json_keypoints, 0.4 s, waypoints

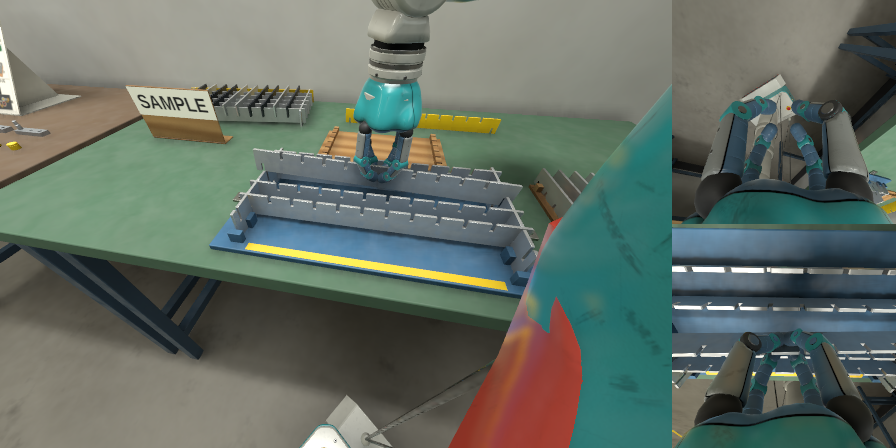R 317 -323 72, 1 1 -100, -99 16 -1, 3, tips 0 -7 122, 7 0 122, 0 9 123, -9 0 122. L 381 373 165, 0 0 -100, 97 24 0, 27, tips 0 20 123, 20 0 123, 0 -20 123, -20 0 123. Base. Head -44 44. Camera 135 -57 269, 52 -50 -69, -70 -72 0
{"right": {"points": [316.0, -323.9, 192.0, 328.5, -324.8, 72.1, 306.0, -321.1, 71.9], "thumb": [0.0, -7.3, 122.2], "index": [7.4, 0.0, 122.3], "middle": [0.0, 8.9, 122.7], "ring": [-8.8, 0.0, 122.0]}, "left": {"points": [381.0, 373.7, 284.9, 403.9, 379.0, 164.8, 357.9, 367.6, 164.9], "thumb": [0.0, 20.5, 123.3], "index": [20.4, 0.0, 123.4], "middle": [0.0, -20.4, 123.2], "ring": [-19.9, 0.0, 123.0]}, "base": [0.0, 0.0, 0.000], "head": [-0.769, 0.767]}

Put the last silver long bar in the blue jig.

{"right": {"points": [315.0, -327.8, 185.6, 326.2, -328.5, 65.7, 306.4, -325.2, 65.5], "thumb": [0.0, 9.8, 110.7], "index": [-17.9, 0.0, 103.0], "middle": [0.0, -18.3, 102.6], "ring": [16.2, 0.0, 103.0]}, "left": {"points": [380.7, 373.7, 285.0, 403.7, 379.1, 164.9, 357.5, 367.6, 165.0], "index": [20.5, 0.0, 123.4], "middle": [0.0, -19.8, 123.4], "ring": [-20.3, 0.0, 123.5]}}
